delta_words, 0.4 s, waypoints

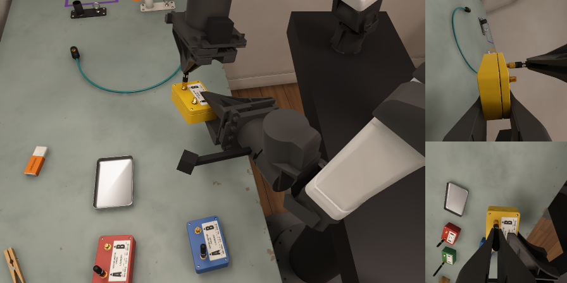R -38 373 399, -15 96 -23, 90 23 37, 7. L -8 432 369, -43 14 89, 14 -97 22, 27. Camera 559, 1 83 56, 100 -1 0

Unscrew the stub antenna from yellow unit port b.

R left 1 up 1 near 3 tipaway 5 ccw 30 tipleft 7 open 15 L left 1 near 1 tipaway 0 close 10
